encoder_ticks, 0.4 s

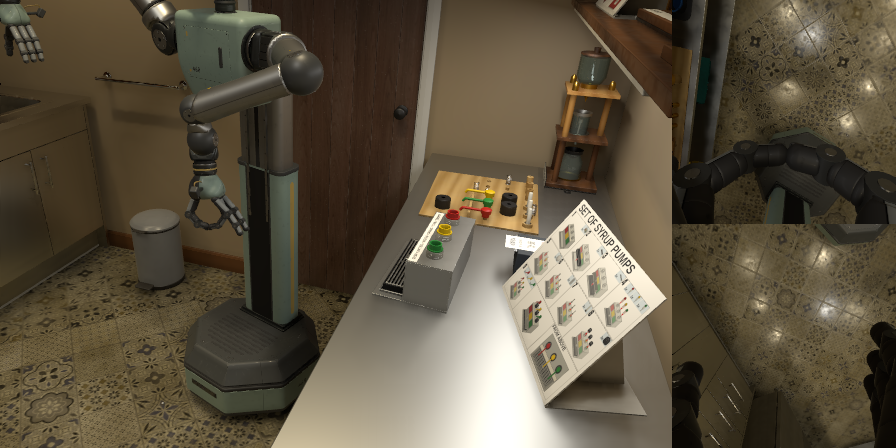R joints -10 140 6 94 -76 48 18, 449 -499 1319, 0 0 -100, 0 100 0, 126, tips 0 -75 145, 23 74 147, 0 74 147, -23 74 147. L joints 97 55 -117 123 -75 -20 -87, 439 312 973, 14 16 -98, 45 -89 -9, 0, tips 0 10 129, 23 -91 138, 0 -4 130, -23 -91 138. Torso joints 856. Base. Camera 1268 1310 1626, -73 -52 -44, -60 80 3
1936,3636,2113,3121,1185,2592,2250,126,0,-75,145,23,74,147,0,74,147,-23,74,147,3146,2671,712,3444,1199,1824,1059,0,0,10,129,23,-91,138,0,-4,130,-23,-91,138,856,0,0,2048

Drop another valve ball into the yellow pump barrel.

1937,3636,2113,3122,1185,2591,2251,126,0,-75,145,23,74,147,0,74,147,-23,74,147,3146,2672,711,3445,1199,1823,1059,0,0,8,128,23,-90,138,0,-2,129,-23,-91,138,856,0,0,1895
